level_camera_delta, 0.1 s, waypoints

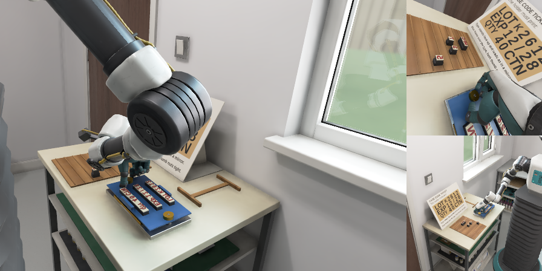R -177 431 743, 1 100 0, 15 0 99, 20, tips 17 23 107, 17 71 108, 7 44 74, -10 40 66, -21 39 59. Base. Camera 458, 4 33 94, 99 -11 0

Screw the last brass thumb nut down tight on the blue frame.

R500501500500501500499t501503500i501497500m500500500r500500500l500500499 B500500500
